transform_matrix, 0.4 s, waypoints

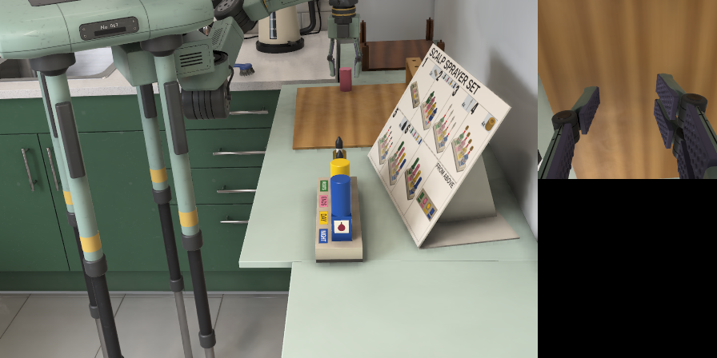R 633 7 1020, -1 -1 -100, 83 -55 0, 54. Base. Camera -245 -1577 1585, 33 83 -44, 91 -40 -7
matrix: 0.552 0.834 -0.005 0.633 0.834 -0.552 -0.005 0.007 -0.007 -0.001 -1.000 1.020; gripper: 0.054
base: 0.000 0.000 0.000

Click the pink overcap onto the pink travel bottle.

matrix: 0.551 0.835 0.003 0.709 0.835 -0.551 0.001 0.139 0.002 0.002 -1.000 1.003
